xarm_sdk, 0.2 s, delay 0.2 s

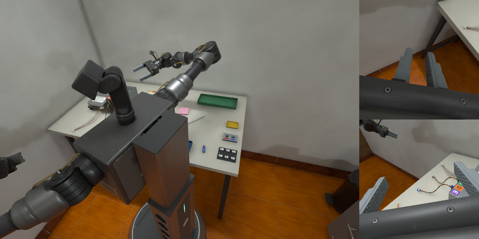R 405 -429 356, 48 86 -19, 88 -47 7, 110. L 584 300 212, 75 -33 -57, -41 -91 0, 22. Base. Camera -420 325 910, 44 -61 -66, -84 -54 -6
right.set_servo_cartesian([405.3, -428.6, 356.0, 160.9, -78.2, 80.3])
right.set_gripper_position(850)
left.set_servo_cartesian([583.6, 300.2, 211.6, -180.0, -55.0, -24.1])
left.set_gripper_position(174)
base.move(0.0, 0.0, 0.0)

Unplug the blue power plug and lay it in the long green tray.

right.set_servo_cartesian([407.4, -428.5, 355.2, 161.4, -78.2, 79.8])
left.set_servo_cartesian([585.5, 300.1, 210.4, -180.1, -54.9, -24.0])
base.move(-21.0, 0.0, -0.3)
